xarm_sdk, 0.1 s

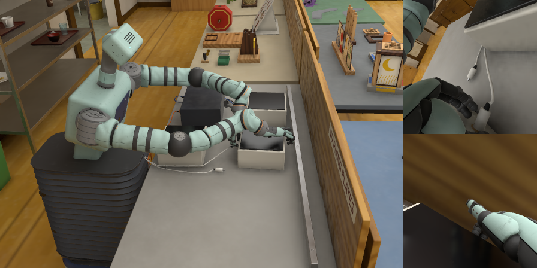R 794 10 60, 27 29 -92, 96 -13 24, 0, tips 54 81 67, 19 67 88, 4 70 93. L 616 19 60, 17 -5 -98, 31 95 1, 29, tips 14 -19 104, 20 -62 105, 6 -61 105. Base. Camera 701 -1369 934, -14 85 -51, 99 13 -6
right.set_servo_cartesian([793.5, 9.5, 60.0, 165.5, -18.2, 86.7])
right.set_gripper_position(0)
right.move_thumb(54.2, 80.8, 66.6)
right.move_index(19.3, 66.9, 88.4)
right.move_middle(4.2, 70.2, 93.0)
left.set_servo_cartesian([616.1, 19.4, 59.6, 179.7, 10.0, 162.1])
left.set_gripper_position(309)
left.move_thumb(13.7, -19.3, 104.3)
left.move_index(19.7, -61.6, 105.4)
left.move_middle(5.5, -60.7, 105.0)
base.move(0.0, 0.0, 0.0)

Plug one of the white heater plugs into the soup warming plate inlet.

right.set_servo_cartesian([793.5, 9.6, 59.9, 165.5, -18.2, 86.7])
right.move_thumb(54.3, 80.7, 66.6)
right.move_middle(4.2, 70.4, 93.0)
left.set_servo_cartesian([616.6, 23.7, 77.1, 179.7, 10.0, 162.1])
left.set_gripper_position(301)
left.move_thumb(13.0, -18.7, 104.3)
left.move_index(19.9, -60.0, 105.5)
left.move_middle(5.5, -59.9, 105.0)
base.move(0.1, -0.1, 0.0)
